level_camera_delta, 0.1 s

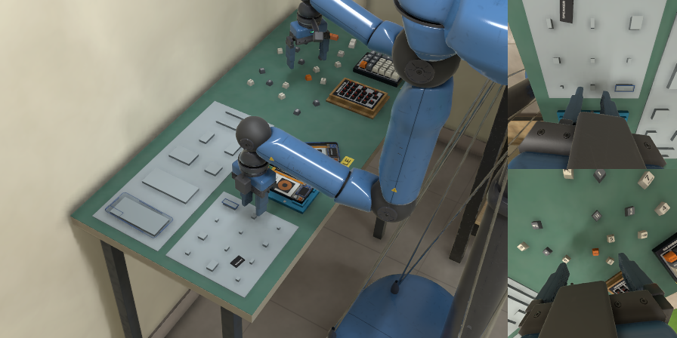R 150 1161 1609, 0 100 0, 92 0 39, 94. L -2 1183 1064, 1 100 0, -73 0 69, 34. Base. Camera 2128, 0 71 71, 100 0 0

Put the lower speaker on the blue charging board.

R500500500 L491500469500456500503 B500500500
